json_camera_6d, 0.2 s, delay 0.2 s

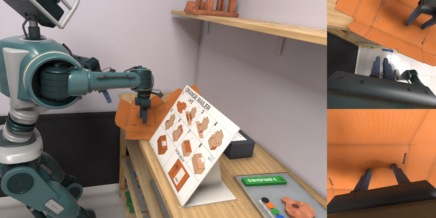R -107 48 1408, -7 93 37, 28 38 -88, 60. L -292 -48 1447, 33 83 44, 22 38 -90, 9. Base. Camera 1408, 8 -93 -37
{"right": {"position": [-0.107, 0.048, 1.408], "rotation": [0.956, -0.043, 0.289, 0.283, 0.375, -0.882], "gripper": 0.060}, "left": {"position": [-0.292, -0.048, 1.447], "rotation": [0.917, -0.395, 0.060, 0.224, 0.384, -0.896], "gripper": 0.009}, "base": [0.000, 0.000, 0.000]}

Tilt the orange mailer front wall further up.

{"right": {"position": [-0.112, 0.059, 1.411], "rotation": [0.952, -0.037, 0.304, 0.295, 0.370, -0.881], "gripper": 0.060}, "left": {"position": [-0.231, -0.081, 1.509], "rotation": [0.962, -0.272, 0.007, 0.116, 0.387, -0.915], "gripper": 0.019}, "base": [0.000, 0.000, 0.000]}
